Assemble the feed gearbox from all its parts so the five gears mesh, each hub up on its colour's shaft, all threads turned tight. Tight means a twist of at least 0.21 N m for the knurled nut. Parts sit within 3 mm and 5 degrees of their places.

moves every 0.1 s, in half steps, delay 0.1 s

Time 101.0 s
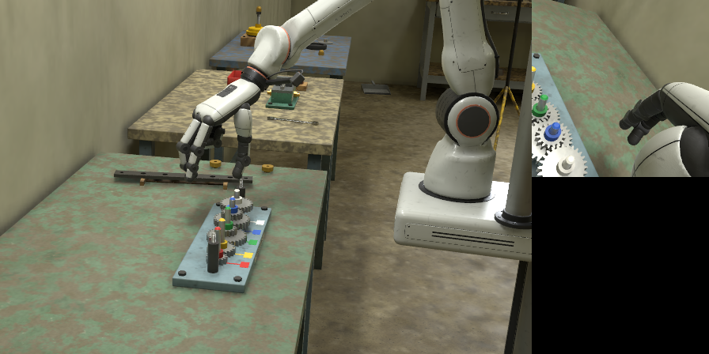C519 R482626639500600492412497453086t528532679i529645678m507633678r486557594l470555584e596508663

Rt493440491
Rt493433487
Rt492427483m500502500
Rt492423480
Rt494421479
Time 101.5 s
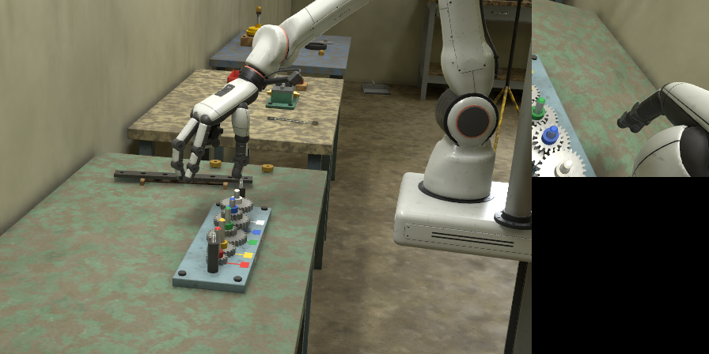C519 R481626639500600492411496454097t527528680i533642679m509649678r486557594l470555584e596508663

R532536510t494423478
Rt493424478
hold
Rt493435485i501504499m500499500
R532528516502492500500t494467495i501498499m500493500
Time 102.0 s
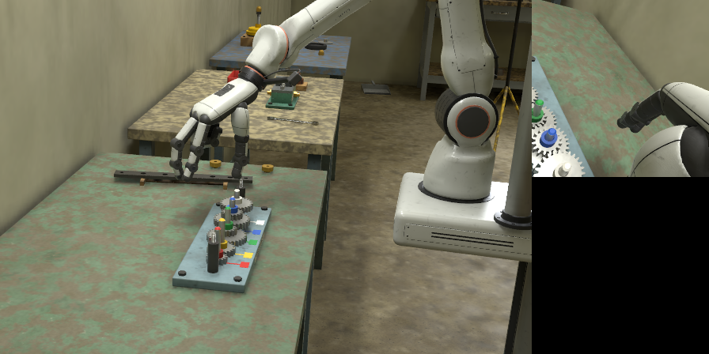C519 R481625639499600492411496454098t527526680i533642679m509649678r486557594l470555584e596508663

R528518522500488502500t495479496i500492499m500488500
R520510532494484506500t494480497m500488500
R503504542488482512500t493485499i500490499m500488500
R485496546484480516500t498508500i500489500m500488500
R483500548482480518500t500510500i500488500m500488500
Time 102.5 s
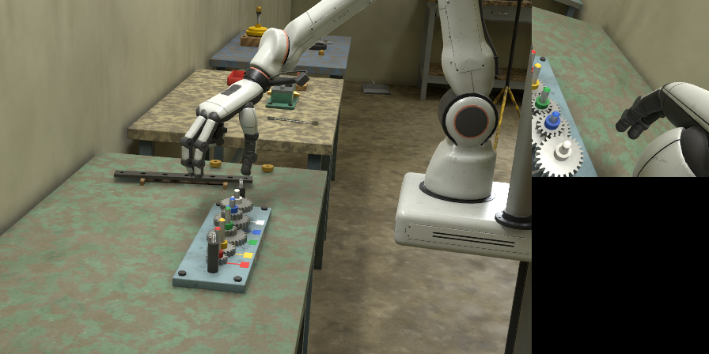C519 R483626645495599485417488445099t522512677i533631678m509633678r486557594l470555584e595509665

R481504552480480520500t500510500i500487500m500488500
R479506556478480522500t500508500i500488500m500488500
R479508558480478522500t500501500i500488500m500488500
R477512560484476524500t500501500i500495500m500488500
R475514564488472524500t500501500i500495500m500495500
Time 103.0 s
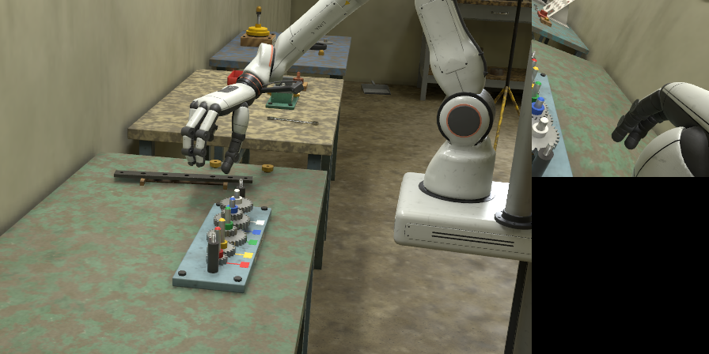C519 R476627658481592465435462434069t521522677i533612678m509614678r486557594l470555584e582514675

R473516566494470520500i500497500m500496500
R471518570504470516500i500498500
R469520568512468514500t500499500m500499500
R469518562518470508500t500503500i500498500m500498500
R471516554524474500500t500500499i500499500m500499500
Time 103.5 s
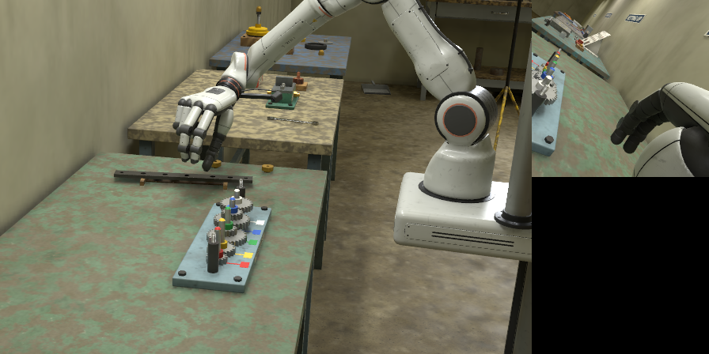C519 R468631676477589460464454419064t521523677i533609678m509609678r486557594l470555584e564527689

R473514546528476496500t500501500m501500500
R473514542530476492500m500501500
R475514540532478490500
R477516538530480488500
R477518536528480488500
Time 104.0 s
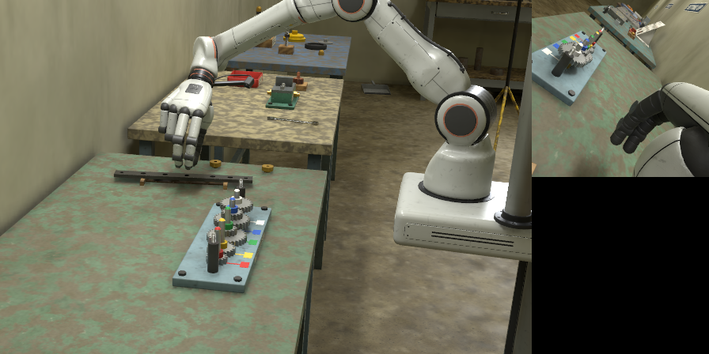C519 R461636689490598481483480404062t521524677i533608678m509608678r486557594l470555584e554538693

R477522536528480488500
R482524528522482490500
R488524522514486494500
R494516512508492498500
hold
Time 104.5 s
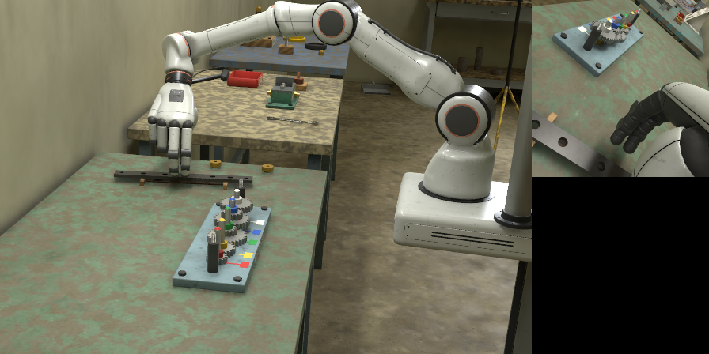C519 R456643699501600499498499400062t521525677i533608678m509609678r486557594l470555584e544551693

R502498498
hold
hold
hold
R506498496
R510498494
